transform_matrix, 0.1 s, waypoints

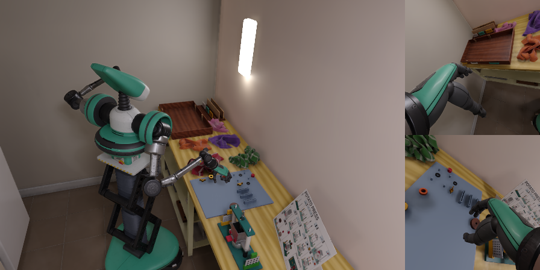R 208 -511 969, -1 0 -100, 62 -78 0, 51, tips 15 14 125, 24 80 126, 7 80 125, -10 40 66, -21 39 60. L 394 314 1250, 0 0 -100, -100 0 0, 96, tips 15 12 123, 21 -106 124, 4 -106 125, -13 -107 122, -28 -104 102. Base. Camera -960 -1010 2044, 75 41 -52, 50 -86 4
right matrix: 0.781 0.624 -0.010 0.208 0.624 -0.781 -0.002 -0.511 -0.009 -0.004 -1.000 0.969; gripper: 0.051; thumb: 0.015 0.014 0.125; index: 0.024 0.080 0.126; middle: 0.007 0.080 0.125; ring: -0.010 0.040 0.066; little: -0.021 0.039 0.060
left matrix: 0.000 -1.000 0.001 0.394 -1.000 0.000 -0.002 0.314 0.002 -0.001 -1.000 1.250; gripper: 0.096; thumb: 0.015 0.012 0.123; index: 0.021 -0.106 0.124; middle: 0.004 -0.106 0.125; ring: -0.013 -0.107 0.122; little: -0.028 -0.104 0.102
base: 0.000 0.000 0.000

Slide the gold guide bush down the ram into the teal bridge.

right matrix: 0.775 0.631 -0.007 0.260 0.631 -0.775 0.003 -0.461 -0.004 -0.006 -1.000 0.940; index: 0.024 0.079 0.126; middle: 0.007 0.079 0.125; little: -0.021 0.039 0.059
left matrix: 0.000 -1.000 0.000 0.394 -1.000 0.000 0.000 0.314 0.000 0.000 -1.000 1.250
